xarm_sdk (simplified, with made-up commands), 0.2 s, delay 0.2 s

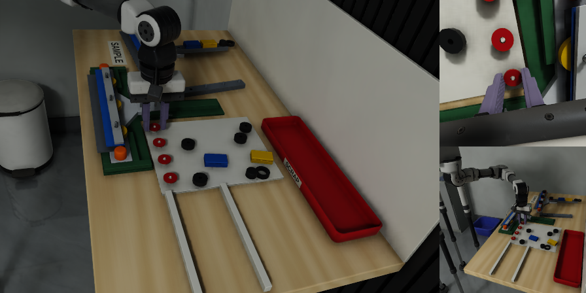R 641 65 22, 0 -2 -100, -100 -2 0, 26. Base. Camera 512 -601 536, 31 71 -64, 95 -29 15
arm.set_servo_cartesian([640.7, 64.7, 21.6, 180.0, -0.9, -88.7])
arm.set_gripper_position(199)
base.move(0.0, 0.0, 0.0)

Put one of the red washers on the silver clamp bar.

arm.set_servo_cartesian([640.7, 64.7, 31.5, 180.0, -0.9, -88.7])
arm.set_gripper_position(153)
base.move(-0.2, 0.1, 0.0)
